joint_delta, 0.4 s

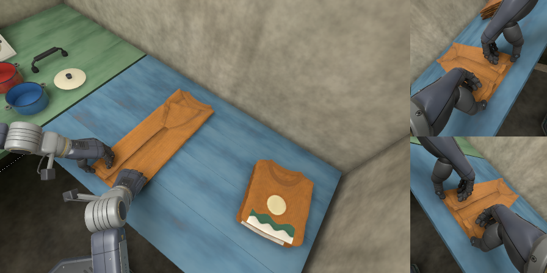R joints 19 24 -66 95 12 -67 26, 449 49 798, -2 11 -99, 89 46 3, 33, tips 15 23 124, 21 71 125, 4 71 125, -13 71 122, -28 73 109. L joints 68 68 -115 105 48 -36 29, 447 168 798, -3 -10 -99, -89 45 -2, 33, tips 15 -23 124, 21 -71 125, 4 -71 125, -12 -71 121, -28 -73 109. Torso joints 561. Base. Camera 354 -238 1531, 48 25 -84, 60 -79 11

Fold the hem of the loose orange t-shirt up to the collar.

R495507504487507504500489t500505500i500495500m500493500r500491500l500491500 L492501503491508501497487t500493500i500507500m500507500r500509500l501509500 B500500500
